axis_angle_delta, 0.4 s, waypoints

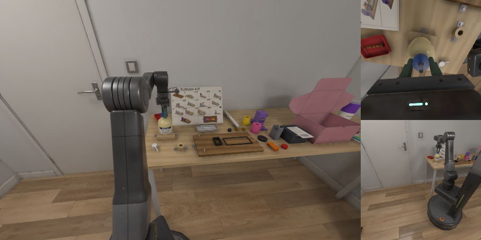R 530 -355 950, 0 0 -100, -97 23 0, 42. Head -34 31. Camera -94 -52 1319, 71 -48 -51, -57 -82 0

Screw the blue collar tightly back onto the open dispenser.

position: -0.1 0.0 -0.3; rotation: 0.00 0.00 -1.00 49.3; gripper: 3.2
